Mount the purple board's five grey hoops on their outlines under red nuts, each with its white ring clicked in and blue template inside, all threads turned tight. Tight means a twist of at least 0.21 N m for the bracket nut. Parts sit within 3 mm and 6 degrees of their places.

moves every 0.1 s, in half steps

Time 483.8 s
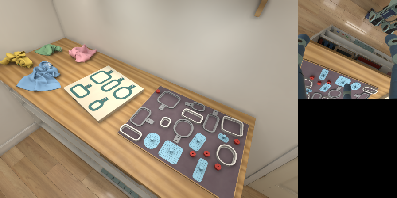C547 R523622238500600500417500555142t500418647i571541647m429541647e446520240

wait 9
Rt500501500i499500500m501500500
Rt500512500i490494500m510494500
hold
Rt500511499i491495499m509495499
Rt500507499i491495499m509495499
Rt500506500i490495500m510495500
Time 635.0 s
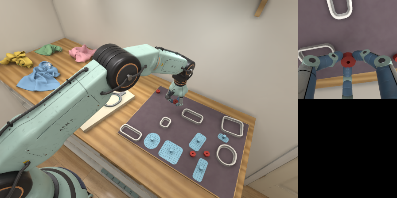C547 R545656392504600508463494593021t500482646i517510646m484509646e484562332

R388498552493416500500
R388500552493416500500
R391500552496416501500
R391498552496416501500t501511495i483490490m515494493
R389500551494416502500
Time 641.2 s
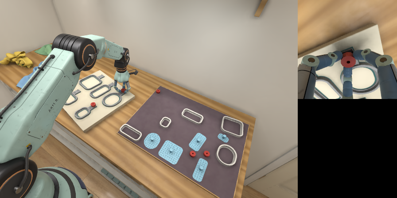C547 R468671427498600496489496401025t500480646i519510646m483510646e448568357

Rm497502500
Rt500497500i501501500
Rt500498500m498500500
R500500500500492500500t500498500i500501500
R500500500501454502500m498500501
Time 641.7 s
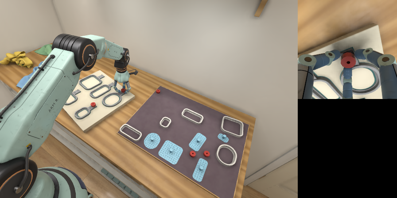C547 R468671427498600496492496400032t500476646i521512646m480512646e448568357

R500500500503412505500
R500498500503394505500
R500498500503392505500t500499500
R500500500502390503500i500500501
R502500499504390502500
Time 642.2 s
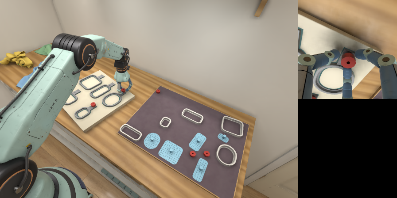C547 R469671427498600496576499435034t500475646i522513646m478512647e448568357

R500500500505390504500
R500500500503390505500
R500500500502390503500
R500500500502390503500
R499500498504390502500
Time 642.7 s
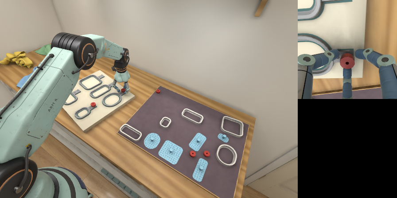C547 R468671427498600497594503534034t500474646i522513647m478512647e448567356

R500500500504390502500
R500498500502390503500
R500500500501392502500
R502500499503390501500
R500500500504390502500
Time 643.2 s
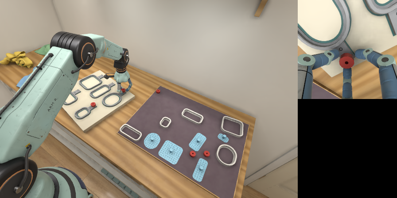C547 R469671427499600498517502598034t500474646i522513647m478512647e448566356

R500498500501390502500
R500500500501392502500
R500500500503390501500
R502500499503390501500
R499498498501390502500
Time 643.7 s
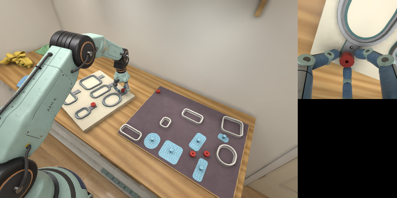C547 R469671427499600499423500564034t500474646i522513647m478512647e448565356

R500500500501390502500
R500500500503390501500
R500500500503390501500
R500500500502390499500
R500500500502392499500t500504500i495497500m505497500
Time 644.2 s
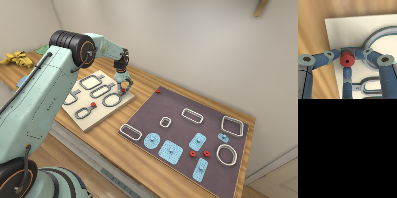C547 R469671427499600500406499466034t500474646i522513647m478512647e448565356

R500500500503390501500
R500500500503398501500t500504500i495497500
R499500498502436499500t500504500i495497499m505497499
R500500500500488500500t500504500i499499499m501500499
R500500500500546500500t500502500
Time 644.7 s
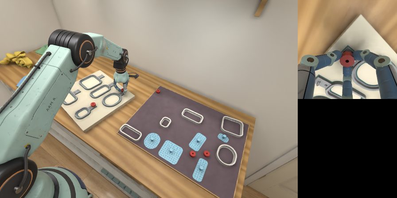C547 R469671427499600501448500414024t500480647i517511647m483510647e448564355

R500500500500594500500t500504498i492495496m506496497
R500500500498614501500t500508496i486492493m512492494
R500500500498618501500t500513493i481490490m517489491
R500500500497618499500t500512494i482491491m516491492
R500498500498618501500
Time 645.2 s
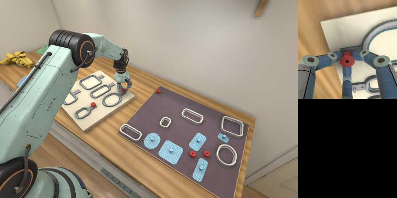C547 R469671427499600500400499498021t500481646i516509646m484508646e448564356

R501498497500618500500m515492492
R501498497500618500500
R499500498498618501500
R499500498498618501500
R499498498498618501500
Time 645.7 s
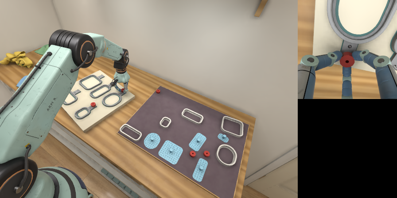C547 R469671427499600501455499589021t500481646i516509646m484508646e448564355

R499498498498618501500
R499500498498618501500
R497500499498618501500
R497498499498618501500
R497498499498618501500
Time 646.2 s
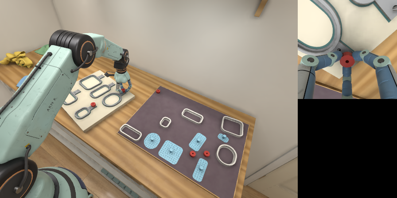C547 R469671427499600501562500579021t500481646i516509646m484508646e448564355

R497500499500616500500
R497500499500616500500
R496498501498618501500
R497500502498618501500
R497500502500616500500
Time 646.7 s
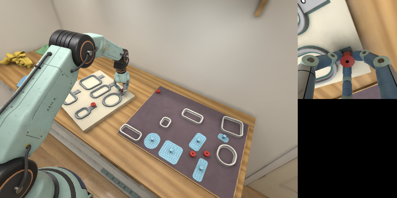C547 R469671426499600500598501479021t500481646i516510646m484508646e448564355

R498498501500618500500
R498500501498618501500
R499500503500618500500
R499500503500618500500
R499500503500610500500
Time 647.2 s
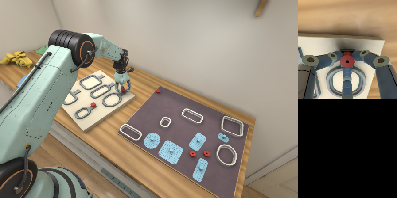C547 R469671426499600500524500403021t500481646i516510647m484508646e448564355

R499500503500568500500
R500498500500524500500
hold
R501500502t500510496i485493493m513494494
Rt500508496i488495494m511495495
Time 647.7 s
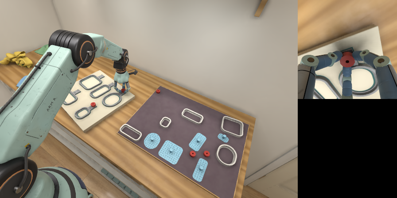C547 R469671427499600500493500400021t500481646i516510647m484509646e448564356

Rt500506498i491496496m508496497
Rt500502499i497498499m503498499
Rt500499500i501500500m499500500
R500500500t500497500i503501500m498501500
Rt500496500i504502500m497502500
hold
Rt500499500
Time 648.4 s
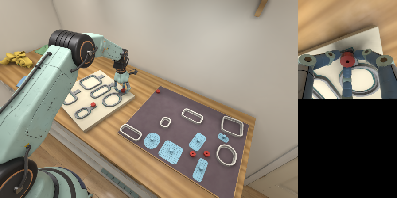C547 R469671427499600500494500400030t500476646i520512647m481511647e448564355

Rt500499500i502501500m498501500
R500500500500492500500m498501500
R500500500500454500500m498501500
R500500500500412500500t500499501
R500500500500394500500m499501500
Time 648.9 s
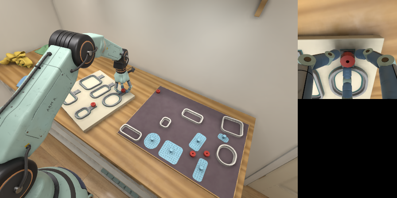C547 R469671427499600500538500407034t500475647i522513647m478512647e448564356

R500500500502392499500
R500500500503390501500
R500500500501392502500
R500500500500392500500
R500500500500392500500
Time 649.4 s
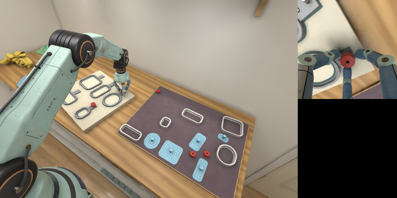C547 R469671427499600500599501486034t500475647i522513647m478513647e448564355

R500500500500392500500
R500500500502392499500
R500500500502390499500
R500500500500390500500
R500500500500390500500
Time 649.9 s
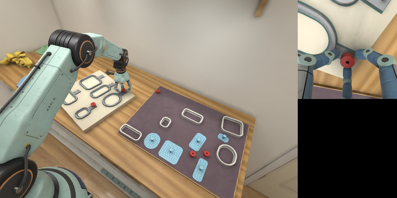C547 R469671427500600500562500578034t500475647i522513647m478513647e448564355

R500500500500390500500
R500500500500392500500
R500500500500392500500
R500500500500390500500
R500500500500390500500
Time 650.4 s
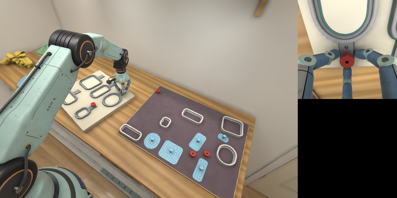C547 R469671427499600500464500593034t500475647i522513647m478513647e448564355

R500500500500390500500
R500500500502392499500
R500500500502392499500
R500500500500390500500
R500500500500390500500
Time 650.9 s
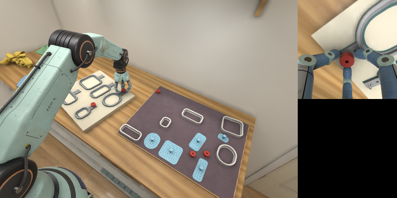C547 R469671427499600500401499516034t500475647i522513647m478513647e448564355

R500500500500390500500
R500500500500390500500
R500500500500390500500t500506500i495497500m505497500
R500500500503392501500
R500500500503398501500t500506500i495497500
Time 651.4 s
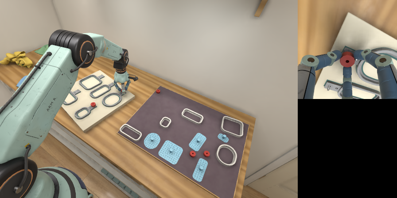C547 R469671427499600501435500424026t500479647i518511647m482510647e448564355

R500500500500438500500t500506500i495497500m505497500
R500500500500486500500t500501499i499499499m505497500
R500500500500546500500t500503499i498498499m502499500
R500500500500594500500t500508496i491494495m507496496
R500500500500614500500t500513495i486492493m511492493
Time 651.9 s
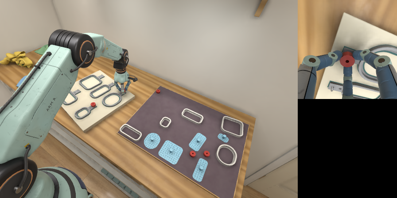C547 R469671427499600501416500445022t500481647i517510647m484510647e448564355

R500500500498618501500t500516493i481490490m516489490
R500500500498620501500i483490491
R500500500498618501500m515489491
R500500500498618501500
R500500500498618501500
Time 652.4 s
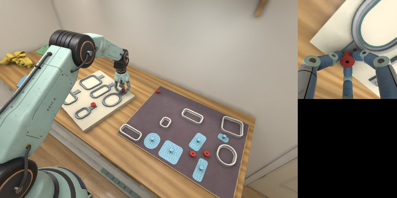C547 R469671427499600501415499552021t500482647i516510647m485510646e448564355

R499500498497616499500
R499500498499618498500
R499500498500618500500
R499500498501618502500m514488491
R500500500498616501500
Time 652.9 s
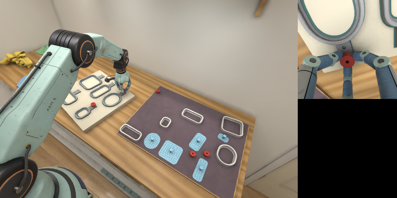C547 R469671427500600501510499600021t500482647i515510647m484510647e448564355

R498500501498616501500
R497500499500618500500
R499500498500618500500
R500500500500618500500
R498500501500618500500
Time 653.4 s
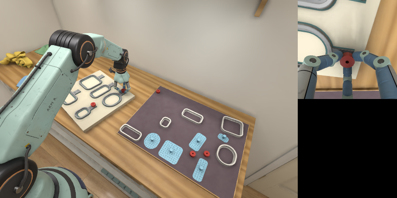C547 R469671427500600500594500535021t500482647i515511647m484510647e448564356

R497500499500618500500
R498500501498618501500
R498500501498618501500i485488491m515487490
R500500500500618500500
R498500501500618500500
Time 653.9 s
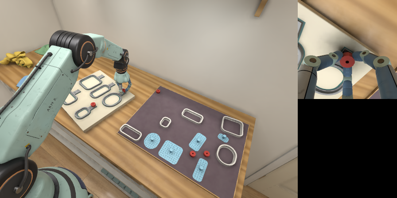C547 R469671427499600500572501431020t500482647i515510647m484510646e448565356

R498500501500616500500
R498500501500618500500
R498500501500610500500
R498500501500570500500
hold
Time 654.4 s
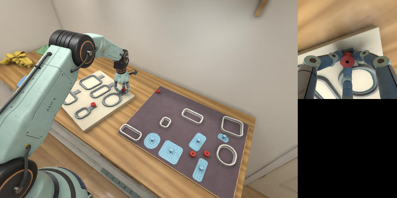C547 R469671427499600501494501400020t500482647i515510647m484510646e448564355

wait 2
Rt500507497i492494496m507493496
Rt500501500i499500500m501500500
Rt500498500i502501500m498501500
Rt500496500i503502500m496502500
Rt500493499i506502499m494503499
Ri506502499m494503500
Rt500497499i504501499m497501500
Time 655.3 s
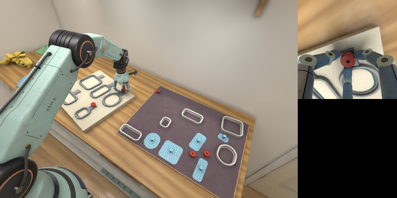C547 R468671427499600501494501400033t500475647i521513646m479513646e448564355

Ri501500500
R502500499500474500500
R500500500500426500500
R500500500500394500500
R500500500500384500500
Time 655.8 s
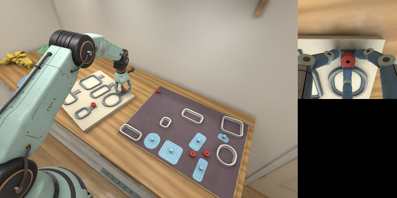C547 R469671427499600500541501409035t500474646i522513646m478513646e448565356

R500500500502382499500
R500500500502384499500
R500500500500384500500
R500500500500384500500
R500500500500382500500
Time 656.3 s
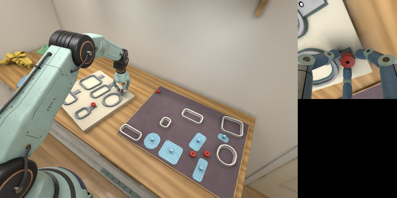C547 R469671427500600500600500497035t500474646i522513646m478513646e448565356

R500500500500382500500
R500500500501382502500
R500500500501382502500
R502500499502384499500
R500500500502382499500
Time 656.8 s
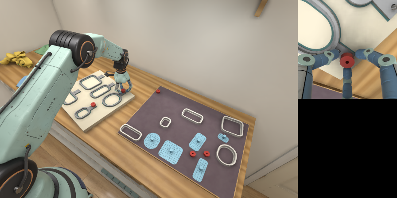C547 R469671427499600501546500589035t500474646i522513646m478513646e448564355

R500500500500382500500
R500500500500382500500
R500500500500382500500
R500500500500382500500
R500500500502382499500
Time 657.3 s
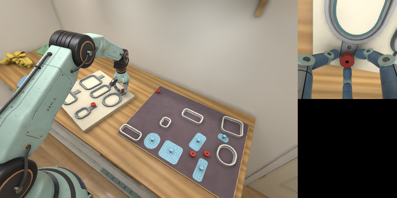C547 R469671427499600500440499580035t500474646i522513646m478513646e448565356

R500500500502384499500
R500500500500382500500
R500500500500384500500
R500500500502382499500
R500500500502382499500
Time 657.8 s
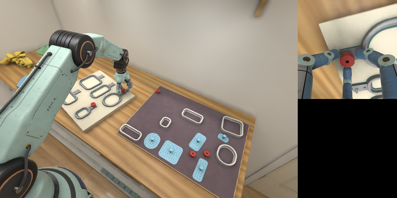C547 R469671427499600501402499481035t500474646i522513646m478513646e448564356

R500500500500382500500t500504500i496498500m504498500
R500500500500384500500
R500500500500410500500t500504500i496498500m504498500
R500500500500458500500t500504500i496498500m504498500
R500500500500516500500t500504500i496498500m504498500
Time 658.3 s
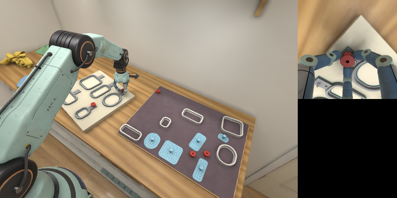C547 R469671427499600500450500413026t500479646i518511646m482511646e448565356

R500500500500574500500t500499500i499499500m504498500
R500502500500608500500t500501500m500499500
R500502500500616500500t500505498i492496497m506495497
R500500500500618500500t500511496i487493493m512491493
R500500500498618501500t500514494i483491491m516490491
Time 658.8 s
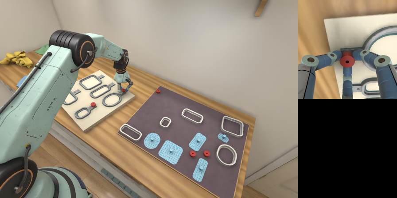C547 R469672427499600501401499488022t500480646i517509646m484510646e448564356

R500500500498616501500m516491491
R499498498500618500500m515492491
R499498498500618500500
R499500498498618501500m516493491
R497498499498618501500
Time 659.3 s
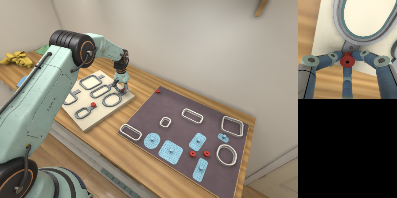C547 R469672427499600501446499584021t500481646i516510646m484509646e448565356

R497498499498616501500
R497498499500618500500
R497498499500618500500
R498498501498618501500
R498500501498618501500
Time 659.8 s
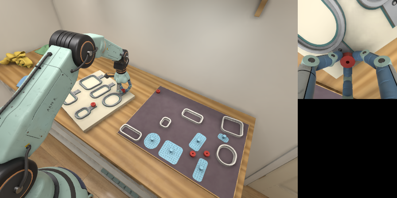C547 R469672427499600500552500585021t500481646i516510646m485510646e448565356

R498500501500618500500
R498498501500618500500
R498498501500618500500
R498500501500618500500i485490491m516493492
R498500501500618500500
